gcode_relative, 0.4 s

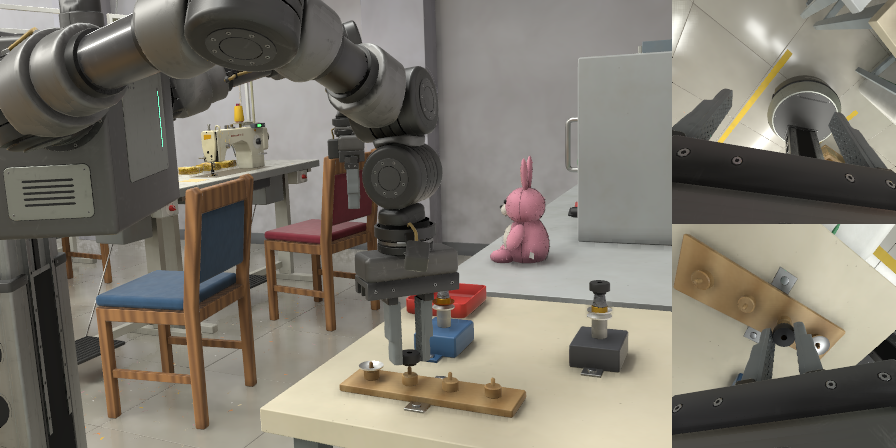R 510 -317 50, 0 0 -100, -95 -31 0, 23. L 445 259 155, 0 0 -100, 0 -100 0, 110. Camera 468 -1157 351, -4 98 -17, 100 3 -5

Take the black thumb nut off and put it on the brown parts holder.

T1 G91 G1 X-0.6 Y0.2 Z-5.9 A0.0 B0.0 C0.0 S0.2
T2 G91 G1 X0.0 Y0.1 Z0.0
